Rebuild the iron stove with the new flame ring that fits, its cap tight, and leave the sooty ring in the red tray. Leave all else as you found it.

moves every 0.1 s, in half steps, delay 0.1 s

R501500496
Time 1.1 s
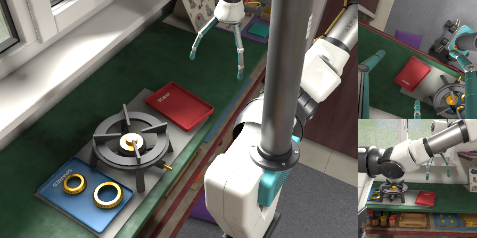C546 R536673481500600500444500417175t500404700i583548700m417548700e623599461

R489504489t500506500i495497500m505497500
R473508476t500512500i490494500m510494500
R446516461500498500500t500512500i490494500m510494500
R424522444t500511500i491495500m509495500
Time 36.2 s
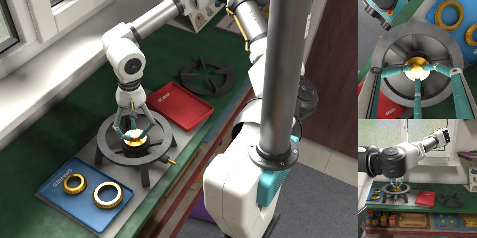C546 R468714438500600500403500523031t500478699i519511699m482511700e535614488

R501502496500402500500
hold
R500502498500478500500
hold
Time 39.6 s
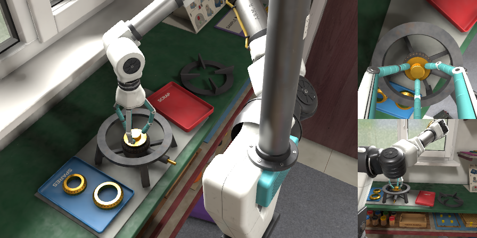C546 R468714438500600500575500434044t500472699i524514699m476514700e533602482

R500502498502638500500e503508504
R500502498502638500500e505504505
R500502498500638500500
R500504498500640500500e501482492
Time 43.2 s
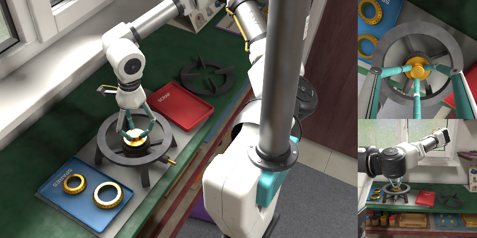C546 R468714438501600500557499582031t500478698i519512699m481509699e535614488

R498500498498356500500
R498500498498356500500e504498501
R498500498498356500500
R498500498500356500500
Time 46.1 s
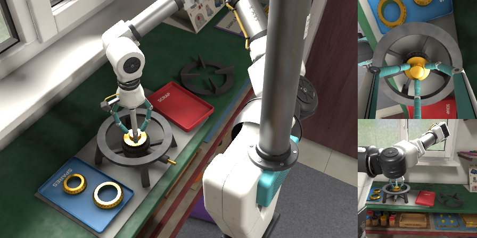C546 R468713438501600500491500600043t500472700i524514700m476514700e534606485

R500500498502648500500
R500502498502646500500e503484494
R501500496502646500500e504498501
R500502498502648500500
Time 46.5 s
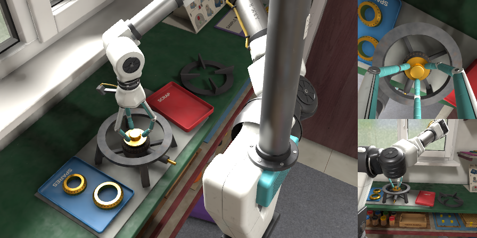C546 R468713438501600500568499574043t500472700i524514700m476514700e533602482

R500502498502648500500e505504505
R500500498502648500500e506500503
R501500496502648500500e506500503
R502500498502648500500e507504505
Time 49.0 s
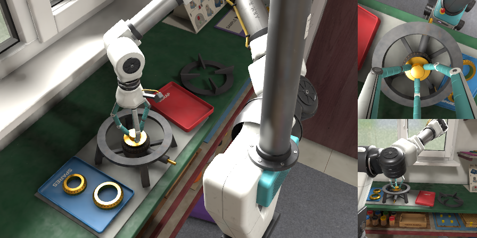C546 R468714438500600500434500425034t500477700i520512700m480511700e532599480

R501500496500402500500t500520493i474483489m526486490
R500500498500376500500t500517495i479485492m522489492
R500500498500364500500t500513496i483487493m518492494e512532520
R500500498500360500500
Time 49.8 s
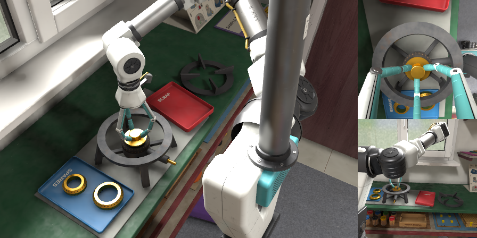C546 R468714438500600500543500410031t500479699i519512699m481510699e534606485

R502500498500358500500t500517495i479484491m524490491e508528513
R500500498500356500500t500519494i477482490m527489490
R500500498500358500500e508528513
R500500500500358500500
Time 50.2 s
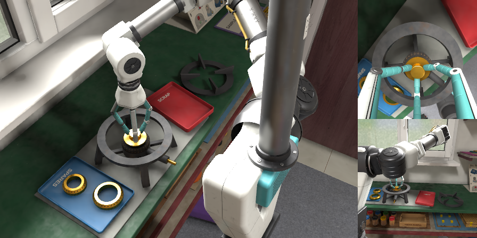C546 R468714438500600500598500479031t500479699i519512699m481510699e534610487

R500500500500358500500
R500500500500358500500e507520509
R500500500500356500500e506502503
R500500500500358500500
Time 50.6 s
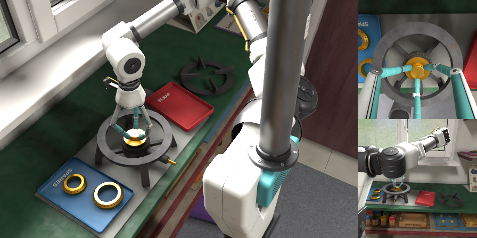C546 R468714438500600500583500556031t500479699i519512699m481510699e535614488

R500500500500358500500
R500500500500358500500
R500498500500356500500
R498498498500356500500e502494498
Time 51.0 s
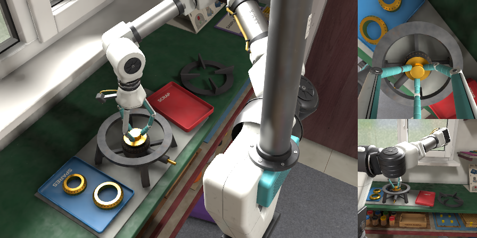C546 R468714438501600500527500596031t500479699i519511699m481510699e535614488

R498498498500358500500
R498496498498358500500
R498496498498358500500
R498496498498358500500e506496501
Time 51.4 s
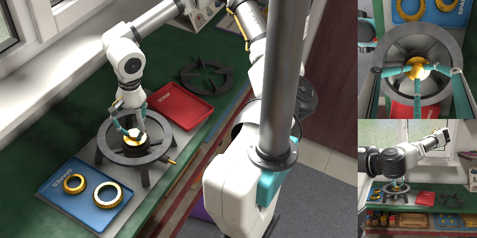C546 R468714438500600500441500580031t500478699i520511699m482510699e535613488

R499494496500358500500
R501496496500358500500i475484490m524488491
R501496496500364500500
R501498496500402500500
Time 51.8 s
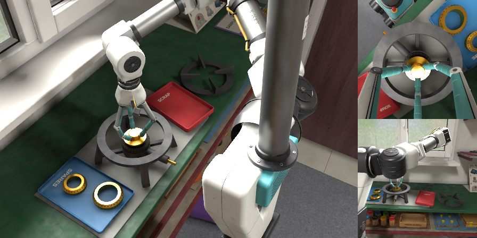C546 R468713438500600500403500523031t500479699i521510700m483511699e535613488

R501500496500446500500i473485490m523487491
R501500496500478500500
hold
Rt500515495i477487491m519489492
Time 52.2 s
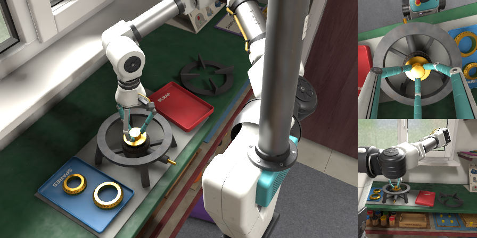C546 R468713438500600500404500471031t500479699i521511700m483511699e535614488

Rt500512497i481489493m515491494
Ri480489492
R500492498t500515496i476486491m520489493
R500478500t500512497i480488493m517491495
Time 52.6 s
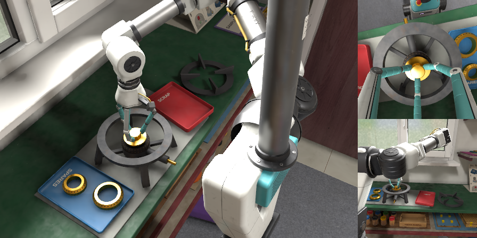C546 R468713438500600500405500470031t500478699i520511700m482511699e535614488

R498464514500504500500t500515496i478487492m519490493e524494505
R495456538500510500500t500517495i476486490m522489491e537494509
R493458570500520500500t500519494i473484489m524487490e547502512
R489468599500534500500e555506515
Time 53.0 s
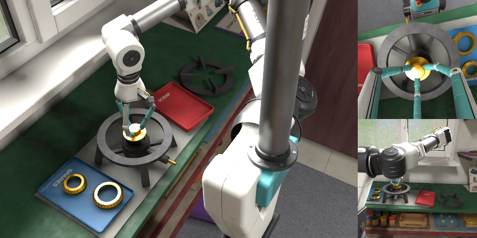C546 R467708440500600500404500471031t500479699i520511700m482510699e538613488

R487480619500546500500e553510515
R485490631502552500500i474485489e547514514
R485502633502554500500
R487514633502556500500
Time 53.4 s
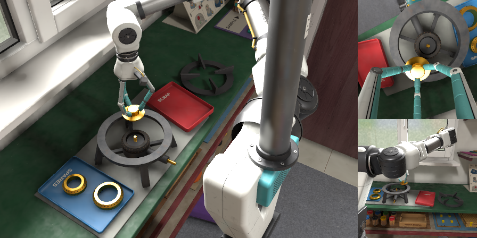C546 R465704458500600500400500494031t500479699i520511700m482510699e546614491

R489540622502556500500e511514505
R491570600502556500500e499514504
R493592570502556500500
R495602540502556500500
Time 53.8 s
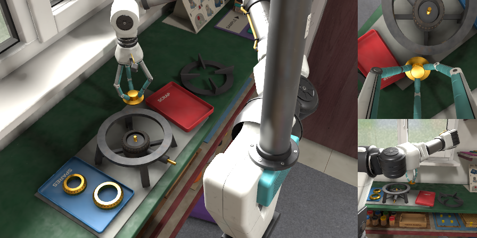C546 R463710479501600499403501525031t500479699i520511700m482510699e548616492

R498598518502546500500e476520501
R501588504502532500500e474514499
R502570500502518500500
R502554498
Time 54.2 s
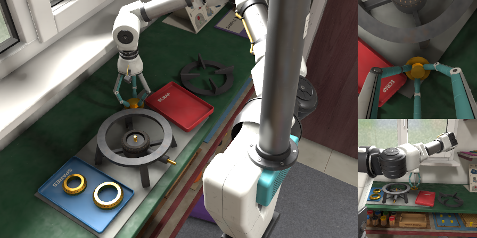C546 R462726484501600500414501550031t500479699i520511700m482510699e544620492

R500538498
R501524496
R501512496
hold
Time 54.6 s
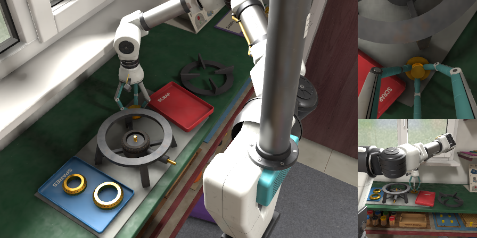C546 R462734485501600500416501554031t500479699i520511699m482510699e542622492

R502506498
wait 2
Rt500509498i487492496m512494496
Rt500499500i500500501m500500501
R502502498i501500500m499500500
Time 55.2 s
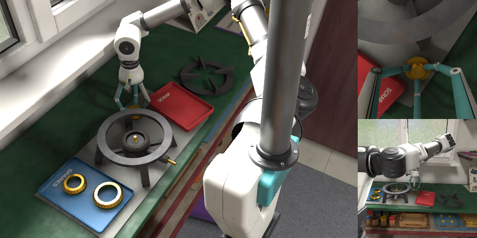C546 R462734485500600500416500554033t500477699i521512700m481511700e542622492

R502498498t500499500i501501500m499501500
R502486498t500498500i501501500m499501500
R501468496t500497500i502501500m498501500
R501442496t500491500i507504500m492505500
R501418492t500487501i511506500m487507500
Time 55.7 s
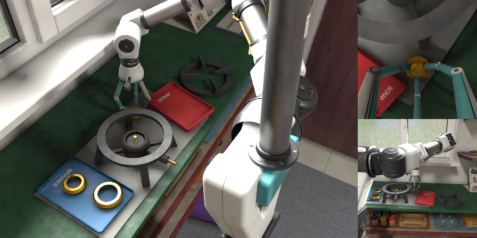C546 R463731485501600500416501554039t500474699i523514700m479512700e542621492

R503400476t500483501i514508500m485509500
R504390454t500483500i515508500m485509500
R508404420t500483500i515509500m485509500e518454488
R512430391500500500500t500484500i515509500m485509500e506460487
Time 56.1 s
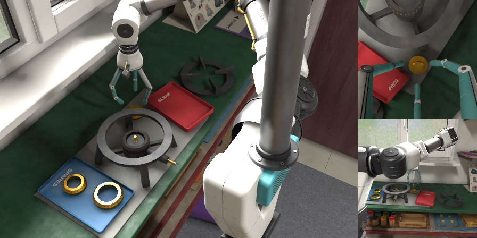C546 R463717482500600500415500553075t500456700i538522700m463521700e546613491

R514462371e494468487
R515484363e480472485
R515496363
R517504367
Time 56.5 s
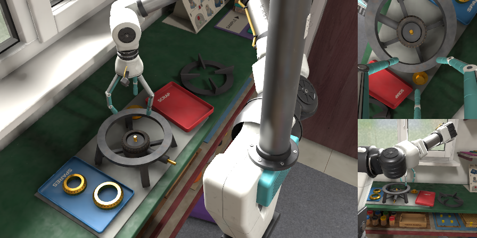C546 R465708460500600501415500553108t500440700i552530700m448530700e545607488

R515512381
R513518401
R509526429
R506532456
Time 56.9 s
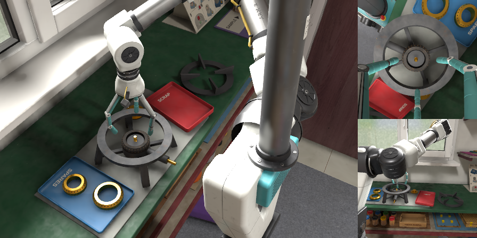C546 R467710442500600501416500553108t500440700i552531700m448530700e537603484

R503526478
hold
hold
hold
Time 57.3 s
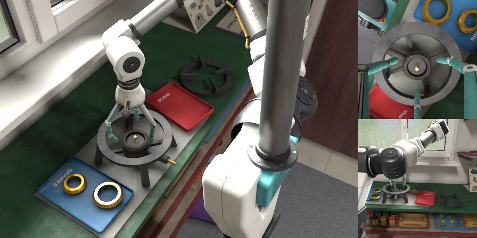C546 R468713438500600500416500554108t500440700i552531700m448530700e533603483

R502502496
hold
R502508496t500504500i497498500m504497500
R502520496
R504532497t500504500i497498500
R502540496t500500499i500500499m501500500e491522507
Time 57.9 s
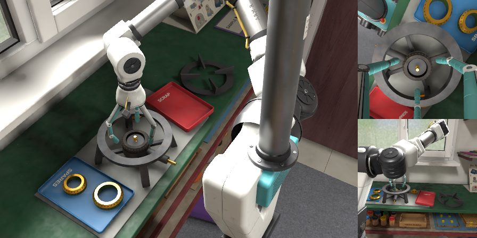C546 R468714438500600500415500553102t500443700i550529700m451528700e533603483

R502538498t500507499i491495499m510495499e491526507
R500534498t500502500i499499500m501500500
R500524498t500507500i492495500m507496500
Rt500498500i502501500m495502500
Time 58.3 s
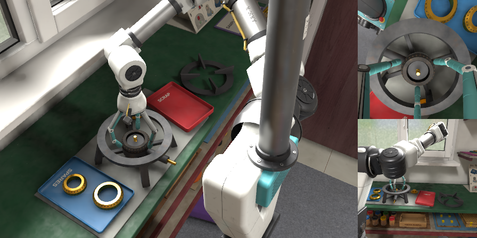C546 R468720438500600500416500553090t500448699i545526699m457525699e531607484

hold
Rt500496500i503502500m496502500
hold
hold
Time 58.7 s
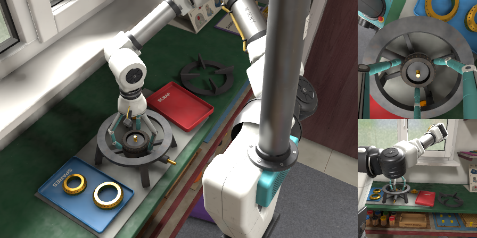C546 R468722438500600500415500553096t500446699i547527699m453527699e530607484

Rt500503500i497498500m503499500
Rt500505500i496497500m504498500
Rt500505500i496497500m504498500
Rt500505500i495498500m504497500
Rt500505500i500501500m504497500
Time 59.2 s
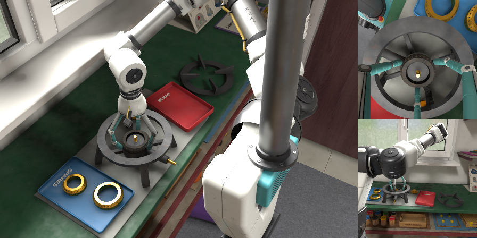C546 R468722438500600500415500553088t500451699i544525699m456525700e530607484

Rt500501500i498499500m502499500
Rt500510499i486492499m514492499
Rt500520497i473484496m526485496
Rt500527495i465480492m534480492
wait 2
R500486498
R502468500
R509444511
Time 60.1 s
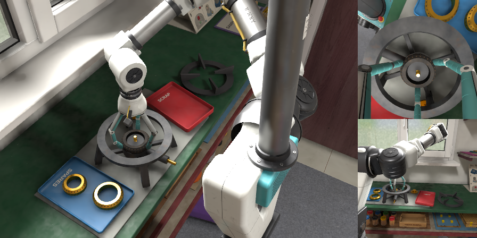C546 R468721438500600500415500553084t500454699i542525699m458525700e531607484

R519430527500502500500
R535432557500506500500
R552442585500508500500
R565460607500510500500
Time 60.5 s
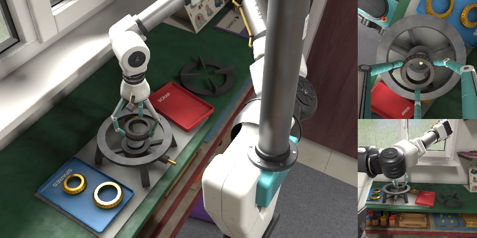C546 R472711444500600500416500555084t500454699i542525699m458525700e539604485

R572474616500510500500e637536530
R575488620502510498500
R573498620502508498500
R573510620502508498500
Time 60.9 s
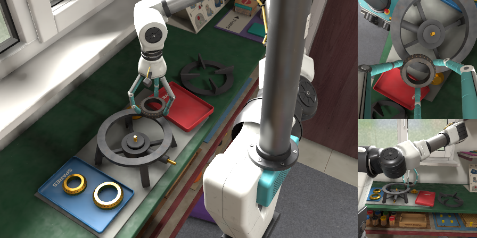C546 R483707464500600500420500559084t500454699i542525699m458525700e561608490

R572522618500510500500
R568542612502510500500e594564504
R562562601502510498500e574562503
R547582575502510498500e540556505
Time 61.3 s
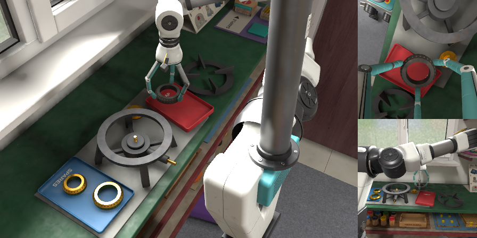C546 R493710481500600499422500563084t500454699i542525699m458525700e580616491

R532594550502508498500
R517592524502506500500
R509584509502504500500
R504566501
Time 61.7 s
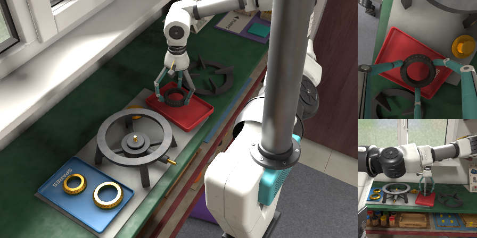C546 R500726492500600500426500567084t500454699i542525699m458525700e584624492

R502548498
R500530498
R500518498
R500510498
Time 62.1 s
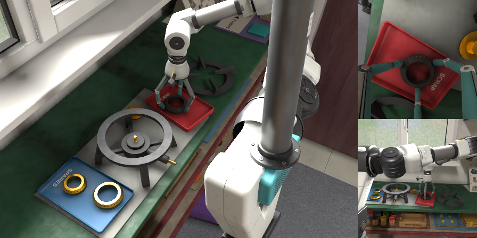C546 R500734492500600500426500567084t500454699i542525699m458525700e582626493

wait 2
Rt500519497i475484495m525485495
Rt500506499i492495499m509495499
R501500496t500499500i501500500m499500500
R501496496t500499500i501501500m499501500
R501482496t500499500i501501500m499501500
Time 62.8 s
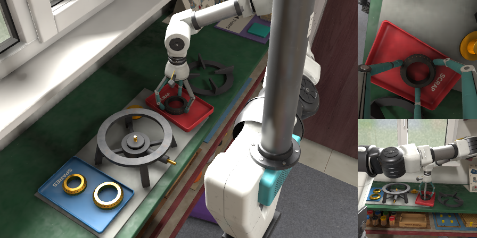C546 R500735492500600500426500567086t500452698i544525699m457526699e581626493

R500466498500502500500t500498500i501501500m499501500
R500442498500506500500t500493500i504502500m495502500
R499420494500514500500t500490501i507503500m493503500
R494398483500526500500t500493501i505502500m495502500e521482491
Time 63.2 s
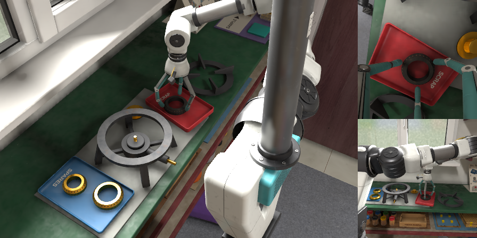C546 R500730492500600500427500568092t500449699i546527699m455527700e583625493

R486384468500538500500e509476491
R475390442500546498500
R462402419500550498500
R453426397500550498500
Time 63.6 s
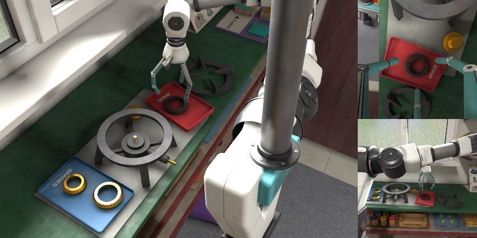C546 R498713488500600500441500581104t500442700i550529699m450529700e585621491

R446448382500552500500
R443470376500552500500
R442484372500552500500e405440486
R440494369500552500500e397446483
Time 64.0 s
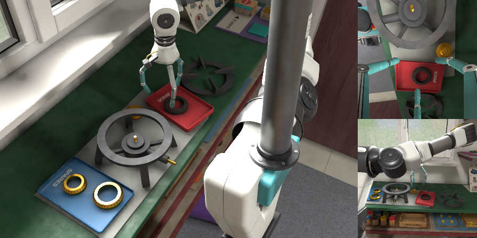C546 R490702471500600501467499594104t500442700i550529699m450529700e573609490

R440500369500552502500
R441504374498552502500
R447506380498552502500
R453508393498552502500e407482474
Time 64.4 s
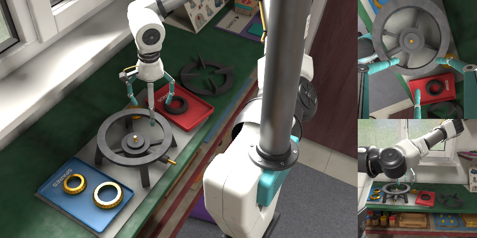C546 R481701452501600501492499600104t500442700i550529699m450529700e554599486

R459510408500552502500e420500482
R471516430500552500500e438524498
R478520451500548500500e455526502
R487516472498536502500
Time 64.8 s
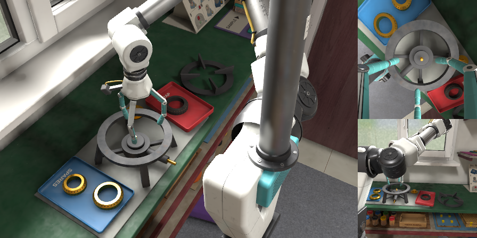C546 R472703434501600501525499597104t500442700i550529699m450529700e538596481

hold
R501504494
R502502496500502500500
hold
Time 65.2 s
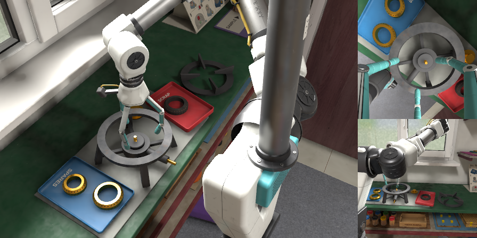C546 R471705431500600500539500592104t500442700i550529699m450529700e535599482

hold
B500504500
B499515500
B498530500
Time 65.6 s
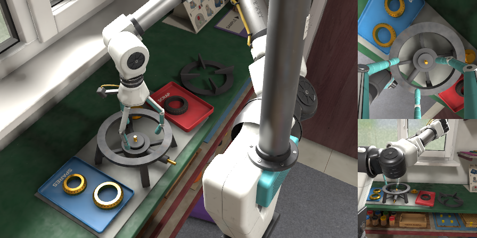C546 R471705431500600500539500592104t500442700i550529699m450529700e535599481

B497544500
B497553501
B497557501
B497555501
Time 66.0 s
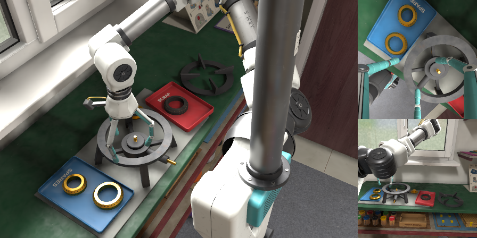C546 R462705416500600500539500592104t500442700i550529699m450529700e524598465

B497548501
B497536500
B498522500
B500508500
